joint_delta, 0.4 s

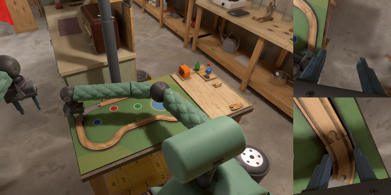R joints 90 -7 -88 65 89 -91 87, 799 330 36, 0 0 -100, 26 97 0, 39. L joints 149 67 -123 107 116 -106 37, 621 479 364, 0 0 -100, -1 100 0, 54. Torso joints 443. Base. Camera -121 265 965, 67 -29 -68, -41 -91 -2

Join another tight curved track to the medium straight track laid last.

R498500499499499500500515 B500500500
